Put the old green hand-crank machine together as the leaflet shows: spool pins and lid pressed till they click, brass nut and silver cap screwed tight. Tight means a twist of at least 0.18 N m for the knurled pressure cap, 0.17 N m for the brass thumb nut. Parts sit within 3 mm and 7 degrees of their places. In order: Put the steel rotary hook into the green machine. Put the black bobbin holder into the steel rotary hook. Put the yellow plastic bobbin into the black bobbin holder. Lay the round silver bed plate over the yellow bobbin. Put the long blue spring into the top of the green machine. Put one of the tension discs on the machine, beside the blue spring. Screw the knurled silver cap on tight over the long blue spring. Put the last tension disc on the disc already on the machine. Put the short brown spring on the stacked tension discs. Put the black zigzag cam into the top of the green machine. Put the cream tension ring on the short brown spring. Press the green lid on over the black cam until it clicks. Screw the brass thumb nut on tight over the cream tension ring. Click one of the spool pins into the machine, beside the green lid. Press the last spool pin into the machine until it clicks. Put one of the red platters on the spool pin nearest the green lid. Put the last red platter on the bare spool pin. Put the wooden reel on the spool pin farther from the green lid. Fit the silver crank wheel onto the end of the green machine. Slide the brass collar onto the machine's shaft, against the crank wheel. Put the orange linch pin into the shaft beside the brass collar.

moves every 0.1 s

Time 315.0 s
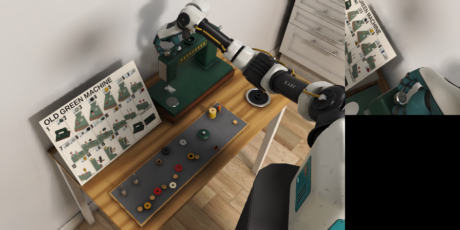C553 R494736506500600500402500517032t515523625i524570625m507571625r490540566l479539559e569699442

R501498499500473500500
R501498498500477500500
R501497496500486500500
hold
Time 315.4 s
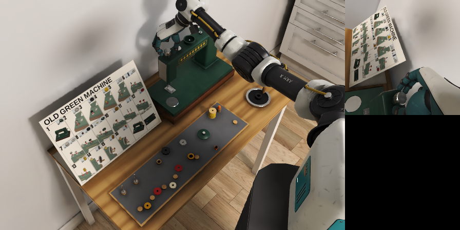C553 R494736506500600500400500492032t515523625i524570625m507571625r490540566l479539560e559690443

R502498497
hold
Rt500503500i500498500m500498500
R502497498t500506500i500495500m500495500
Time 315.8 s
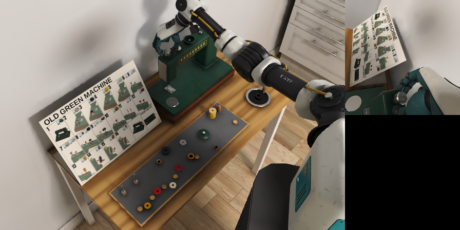C553 R494736506500600500400500492030t515525625i524569625m507570625r490540566l479539560e559689442

hold
R503497497500501500500t500505500i500495500m500495500
R502497497t499500500i500495500m500495500
Ri500495500m499500500
